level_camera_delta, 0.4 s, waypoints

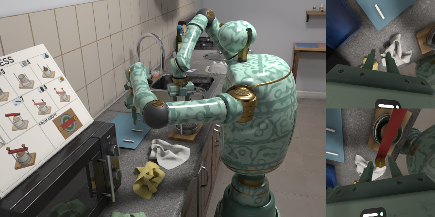R 61 565 1316, 0 100 -2, 98 1 20, 42. L -119 566 1206, -1 100 0, 93 1 38, 30. Base. Camera 726, -1 39 92, 100 4 0

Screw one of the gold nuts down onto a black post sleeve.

R500500501500438501500 L500500500 B500500500
